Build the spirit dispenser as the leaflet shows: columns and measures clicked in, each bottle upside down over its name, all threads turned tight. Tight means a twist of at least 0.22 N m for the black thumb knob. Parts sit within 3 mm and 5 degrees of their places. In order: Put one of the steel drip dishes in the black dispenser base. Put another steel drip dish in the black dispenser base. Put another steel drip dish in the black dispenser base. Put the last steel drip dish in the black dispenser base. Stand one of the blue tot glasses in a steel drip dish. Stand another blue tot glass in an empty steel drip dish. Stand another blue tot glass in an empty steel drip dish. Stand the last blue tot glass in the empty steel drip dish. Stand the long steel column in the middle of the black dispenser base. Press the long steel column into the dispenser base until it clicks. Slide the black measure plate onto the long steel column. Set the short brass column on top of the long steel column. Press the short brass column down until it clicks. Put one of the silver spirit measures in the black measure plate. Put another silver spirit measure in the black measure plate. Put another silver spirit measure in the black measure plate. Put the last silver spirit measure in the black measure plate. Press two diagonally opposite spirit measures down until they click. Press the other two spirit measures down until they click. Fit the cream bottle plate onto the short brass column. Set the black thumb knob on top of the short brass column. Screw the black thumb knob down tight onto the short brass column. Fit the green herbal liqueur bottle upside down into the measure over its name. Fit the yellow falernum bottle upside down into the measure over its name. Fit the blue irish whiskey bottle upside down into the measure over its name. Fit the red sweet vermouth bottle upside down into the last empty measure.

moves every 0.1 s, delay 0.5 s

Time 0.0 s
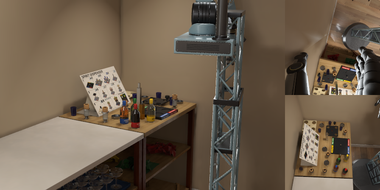C514 R652616962500600500470500404152t500408676i530590678m500590678r470590678e606448927

hold
R492498500500500501500
R479496498501501502500
R461493496502501504500
R447490494503502506500t500501500
R440488494503502507500t500501500e489481480
R438489494502502507500e490482480
R437489494502502507500
R437489494503502508500
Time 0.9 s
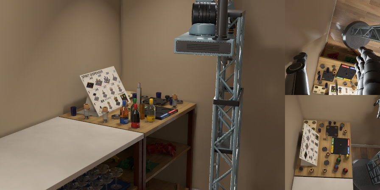C514 R643615962497600502470501405152t500406675i530590678m500590678r470590678e603445924

R437488494503502508500
R437488494502502508500
R437489494502502508500e494489485
R436489494502502508500e498490486
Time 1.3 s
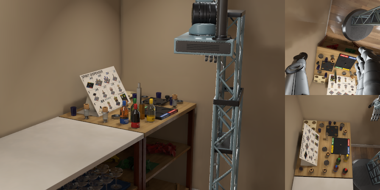C514 R621611960489599505467501406152t500408676i530590678m500590678r470590678e599439918

R438488494503501508500e498492487
R437488495503501508500e497493489
R439489495502502508500
R443490495502502508500
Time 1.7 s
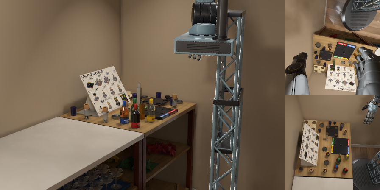C514 R594606957479597510464502407152t500408676i530590678m500590678r470590678e594433910

R454492496502501507500
R469494497501500505500
R483496499
R493498500500500502500
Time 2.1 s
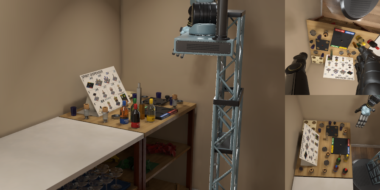C514 R568602955470595514461501408152t500408676i530590678m500590678r470590678e592429905

hold
hold
hold
hold
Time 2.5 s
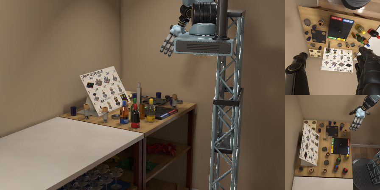C514 R551599953464592516460500409152t500408676i530590678m500590678r470590678e590428903

R500501500
R500504500e502505500
R500510500e502511499
R500517500e500518499
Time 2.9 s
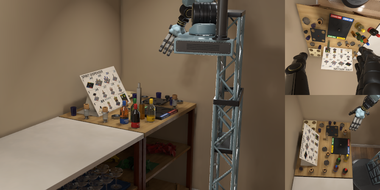C514 R550598953463591516459500409152t500408676i530590678m500590678r470590678e590428903

R500523500e501522502
R500528500e503526506
R500527500e503525505
R500523500e501523502
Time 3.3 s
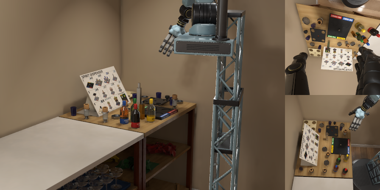C514 R550600953463591516460500409152t500408676i530590678m500590678r470590678e591430903

R500521499e500521500
R500521499e500521499
R500521500e499521498
R500521501e499521499
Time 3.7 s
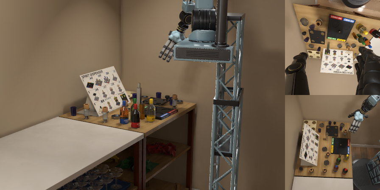C514 R550611954463591516459499409152t500408676i530590678m500590678r470590678e591440905

R500521500e500521500
R500521500e500521499
R500522500e500522499
R500520499e499521497
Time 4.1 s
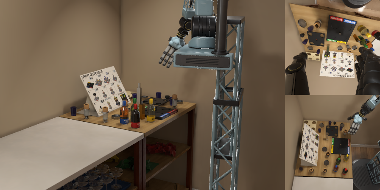C514 R550620954463591516459500409152t500408676i530590678m500590678r470590678e591449905

R500515499e497517492
R500508500e497509494
R500502500
hold
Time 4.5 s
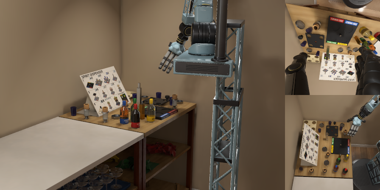C514 R550629954463591516459500409152t500408676i530590678m500590678r470590678e591458905

hold
hold
R498501499t500501500
R487505494501498498500t500505500i500496500m500496500r500496500
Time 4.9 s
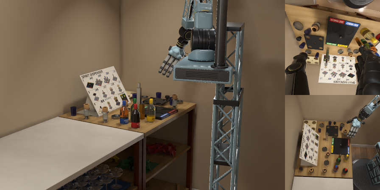C514 R550633953463591516460500409152t500408676i530590678m500590678r470590678e590463902

R472509488501495496500t500508500i500493500m500493500r500493500
R456513482501492493500t500510500i500490500m500490500r500490500
R448515479501490492500t500511500i500490500m500490500r500490500e472509513
R456513481500491494500t500510500i500490500m500490500r500490500e476509511
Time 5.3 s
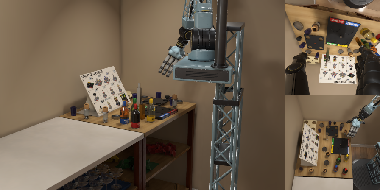C514 R550633953463591516459500409152t500408676i530590678m500590678r470590678e590463903

R471509487500494496500t500508500i500490500m500490500r500490500e482507508
R479505491501496497500t500506499i500490499m500490499r500490499e482504503
R481505492501497497500t500505500i500490500m500490500r500490500e475502499
R480506491500496497500t500506500i500489500m500489500r500489500e467502495
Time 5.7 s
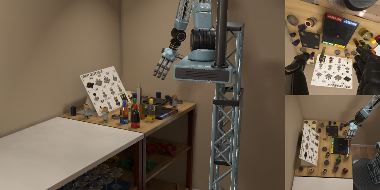C514 R534638947469594514469504405138t500418676i530579679m500579679r470579679e582465907

R480506492500496498500t500507500i500489500m500489500r500489500e463502492
R481506492500496498500t500509500i500489500m500489500r500489500e463502490
R481506492500496497500t500509500i500489500m500489500r500489500e463503488
R481506492500496497500t500509500i500495500m500495500r500495500e465503488
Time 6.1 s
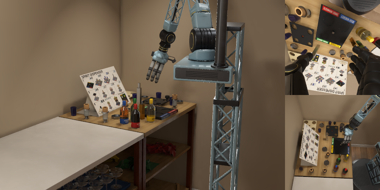C514 R524641943473595513476506403119t500426676i530568678m500568678r470568678e576467909

R479506491500496497500t500509500i500495500m500495500r500495500e465504487
R477506490500496496500t500510500i500497500m500497500r500497500e464505486
R476507490500496496500t500505500i500500499m500500499r500500499e463506484
R476508490500496497500t500507500i500495500m500495500r500495500e463507483
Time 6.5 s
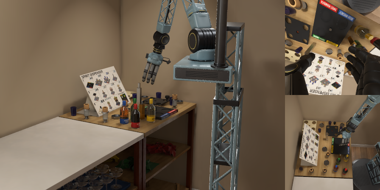C514 R515644939476596511482506402096t500435676i530554678m500554678r470554678e558468905

R477508490500495497500t500500499i500499500m500499500r500499500e463508480
R476507490500495496500t500503499e463509478
R476507490500495496500t500506500i500497500m500497500r500497500e463510477
R474508489500495497500t500517498i500492499m500492499r500492499e462511475
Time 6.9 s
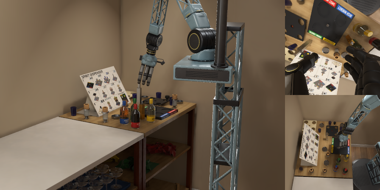C514 R507646936479597509488507401083t500443676i530550678m500550678r470550678e547470901

R472508488500494497500t500501500i500499500m500499500r500499500e462513473
R470509487500494496500t500498500i500503500m500503500r500503500e462515472
R466510486500494495500e461517470
R463512485499493495500e461521468
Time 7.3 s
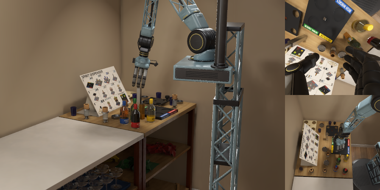C514 R496650931484598507496507400077t500447675i530548678m500548678r470548678e528474891

R459516483499491495500e459526467
R453523480498489493500e454535466
R455535481498489493500
R468551487499491495500
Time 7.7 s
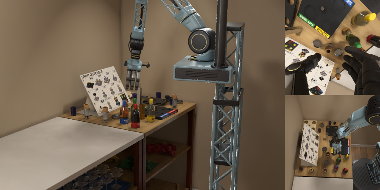C514 R483654926489599505505506400073t500451675i530547678m500547678r470547678e512480879

R485560495499495497500
R497560499
R500552500500499501500e488536530
R502538500e495525527
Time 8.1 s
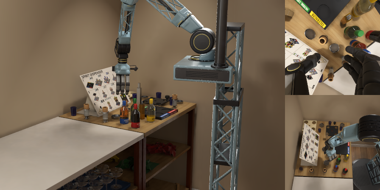C514 R465663918498600501520502402075t500450676i530548678m500548678r470548678e493494866

R502522501
R501509500
hold
hold
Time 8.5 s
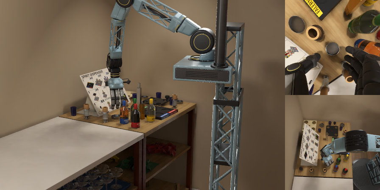C514 R461685916502600500524500403075t500450676i530548678m500548678r470548678e483511869

hold
hold
R500510500499501500500
R500519500
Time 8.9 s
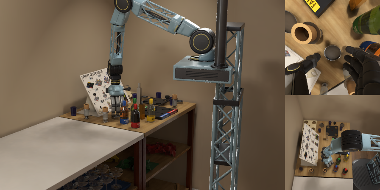C514 R461693916500600501525501403075t500450676i530548678m500548678r470548678e481518876

R500521500
R499515500
hold
R500502500
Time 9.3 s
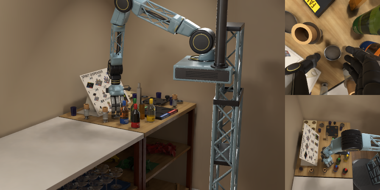C514 R461694916500600500524500403075t500450676i530548678m500548678r470548678e481519877

hold
hold
Rt500504500i500497500m500497500r500497500
Rt500507500i500493500m500493500r500493500
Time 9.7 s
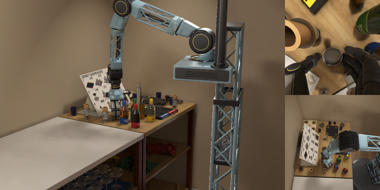C514 R461701916500600500524500403075t500450676i530548678m500548678r470548678e479524879

Rt500510500i500490500m500490500r500490500
Rt500512500i500488500m500488500r500488500
Rt500512500i500488500m500488500r500488500
Rt500499500i500488500m500501500r500488500
Rt500503499i500501500m500497499r500501500
Rt500511497i500500499m500493498r500501499
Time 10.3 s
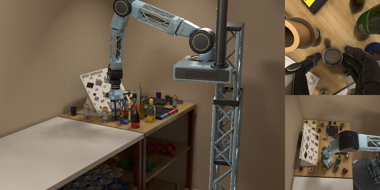C514 R461701916500600500524500403071t500452676i530546678m500546678r470546678e479525880

Rt500520496i500498499m500488498r500498499
Rt500520495i500495498m500487498r500495498
R501493500500501500500t500519496i500493499m500483498r500493499
R500480500500502500500t500518496i500492498m500480497r500494499
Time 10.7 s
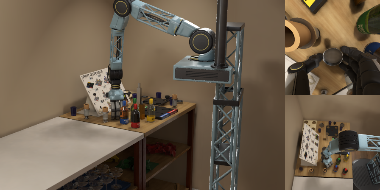C514 R461701916500600500524500403060t500458676i530532678m500542679r470533678e479524880

R502462501500505500500
R505447503500508500500e515459481
R514443508500511500500e520455485
R527447516500513500500
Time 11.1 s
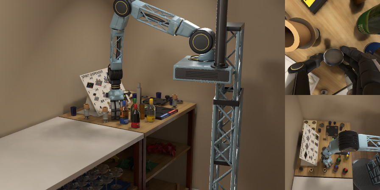C514 R461701916500600500524500403059t500462675i530533677m500544678r470532677e479525880

R539459522499513500500
R548474527499512500500
R554490531499511499500
R555502532499511499500
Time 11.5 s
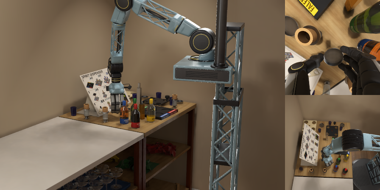C514 R462687916500600500517500402058t500462675i530532677m500544678r470531677e483513874

R553514530499511499500
R549525527499511500500e521512554
R541535522500511500500e519521556
R529543516500511500500e514530552
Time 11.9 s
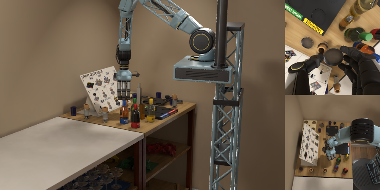C514 R480669926499600499497499400058t500462675i530532677m500543678r470531677e496497880

R517543509500509499500e509532543
R507533504500507500500e506526530
R503519501500504500500e503515517
R501507499e502506507
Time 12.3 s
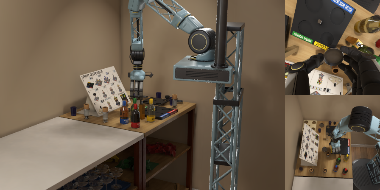C514 R501677938499600498482498402058t500462675i530532677m500543678r470530677e504502901

Re502501502
hold
hold
hold
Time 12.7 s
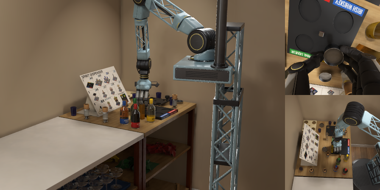C514 R507692942499600498470498405058t500462675i530532677m500543678r470530677e506513914

R499505501500500501500
R499509501500500502500
R500509501
R501505500
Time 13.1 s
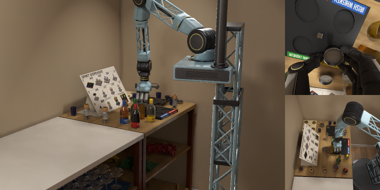C514 R508693942500600498469498405058t500462675i530532677m500543678r470530677e507513914

R500502499
hold
hold
R500500500
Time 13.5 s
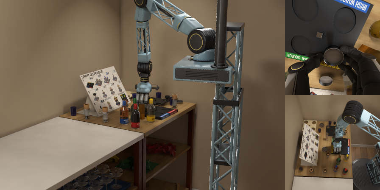C514 R507696942498600498469497405058t500462675i530532677m500543678r470530677e509514918

Rt500514497i500495499m500485498r500497499
Rt500505500i500498500m500495500r500499500
Rt500499500i500501500m500501500r500501500
hold
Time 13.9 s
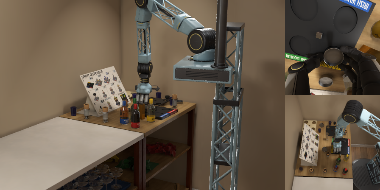C514 R507696942498600498469497405058t500462675i530532677m500543678r470530677e510515919

Rt500499500i500501500m500501500r500501500
Ri500501500r500501500
Rt500497500i500503500m500502500r500503500
Rt500492500i500510500m500506500r500510500
Rt500487500i500516500m500510499r500517500
Rt500486499i500513500m500507499r500514500
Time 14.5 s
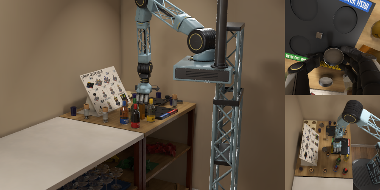C514 R507696942498600498469497405062t500460676i530533677m500545679r470532677e510515919

Rt500488500i500507501m500503500r500508501
Rt500496500m500499500
R500498500t500502500m500498500
R500488500500502500500m500497500
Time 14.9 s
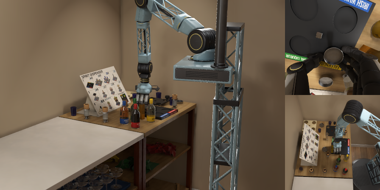C514 R507696942498600498469497405073t500454676i530541678m500551679r470540678e510515919

R499475500500504500500m500497500
R494464503501509499500t500502501m500496500e486474464
R487460507501513499500
R476465512500515499500
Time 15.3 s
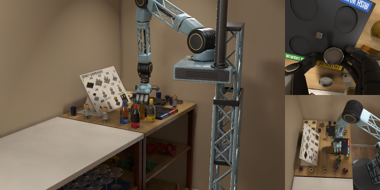C514 R507696942498600498469497405085t500445675i530549678m500553678r470549678e510515919

R467473516500516499500t500501500
R458480521500516498500
R451484524501517498500e468518465
R450497525501520499500
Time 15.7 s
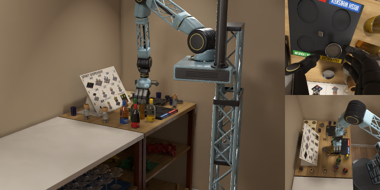C514 R505683944498600499458498409078t500448676i530548678m500550678r470549678e506505907

R455515523501523499500
R470533516501521499500
R485543507502517500500
R498540501502513501500
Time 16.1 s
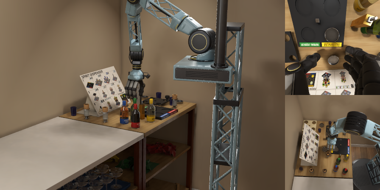C514 R491674950499600498441498420076t500449676i530548678m500549678r470549678e496506893

R501529500501509501500
R501516500
hold
hold
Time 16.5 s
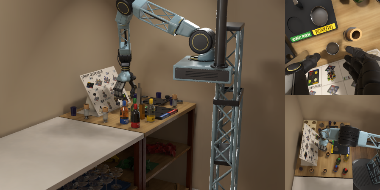C514 R475682958501600499419500441076t500449676i530548678m500549678r470549678e483521886

hold
hold
R501512499e500507506
R501522499500501500500e499515509
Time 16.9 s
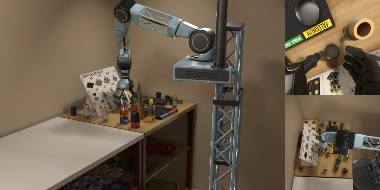C514 R475692959500600500413500450076t500449676i530548678m500549678r470549678e480532888

R501524500e498517508
R500516500500500500500e499511505
R500508499e500506504
hold
hold
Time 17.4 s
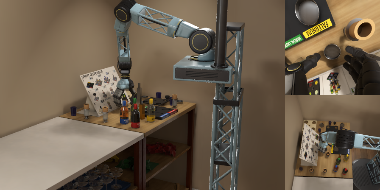C514 R475694958500600500414500450076t500449676i530548678m500549678r470549678e480533889

hold
Rt500503500i500496500m500497500r500496500
Rt500507500i500493500m500493500r500493500
Rt500510500i500490500m500490500r500490500
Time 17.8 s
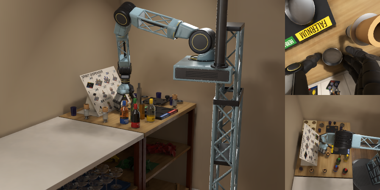C514 R475701958500600500413500450076t500449676i530548678m500549678r470548678e480538892

R501501500t500512500i500488500m500488500r500488500
Rt500512500i500488500m500488500r500488500
Rt500499500i500487500m500501500r500488500
Rt500506498i500499499m500495499r500499499
Rt500514496i500499498m500491498r500499498
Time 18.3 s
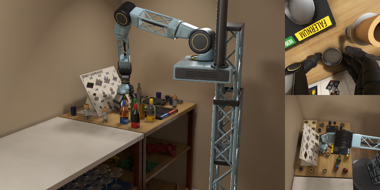C514 R475701958500600500413500450069t500453676i530545678m500545678r470545678e480538892

Rt500521495i500498498m500487498r500497498
Ri500496499
R500493500500501499500t500519496i500493499m500482497r500495499
R501481500500502500500i500492499m500481497
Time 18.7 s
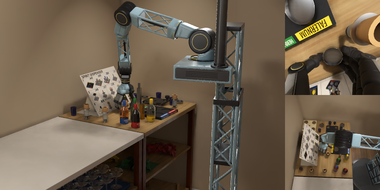C514 R475701958500600500413500450061t500457677i530531679m500542679r470531678e480538892

R509467501501505500500i500492498r500495499
R522458502500509500500m500480496
R537464505500511500500e516465504
R551481508499511501500
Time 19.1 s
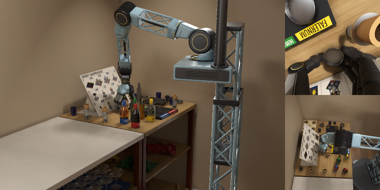C514 R476701958500600500413500450058t500461675i530532677m500543678r470531677e480537892

R559499509499510501500
R560511509499509500500
R557516507499508500500
R553518507500507500500
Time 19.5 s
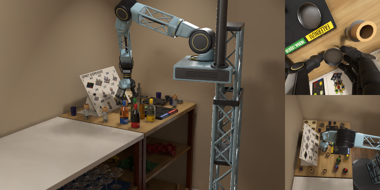C514 R481687959499600500409500459058t500461675i530531677m500543678r470530677e484524890

R544515506500506500500e521505532
R531510504e517504524
R517505501500502500500
hold
